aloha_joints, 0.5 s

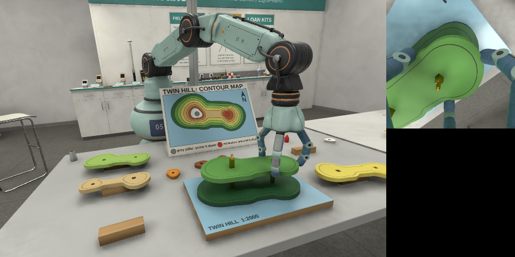R joints -19 67 45 -2 64 6, 654 220 894, 1 0 -100, 98 22 1, 91, tips 0 -57 146, 44 23 146, -48 25 147. Torso joints 322. Base. Camera 1027 -108 1128, -93 25 -28, 28 96 -5
[-0.323, 1.167, 0.783, -0.027, 1.124, 0.112, 0.64, 0.000, -0.057, 0.146, 0.044, 0.023, 0.146, -0.048, 0.025, 0.147, 0.322, 0.000, 0.000, 0.000]

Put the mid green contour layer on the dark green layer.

[-0.323, 1.236, 0.754, -0.032, 1.085, 0.116, 0.54, 0.000, -0.020, 0.139, 0.009, 0.000, 0.133, -0.007, -0.006, 0.130, 0.322, 0.000, 0.000, 0.000]
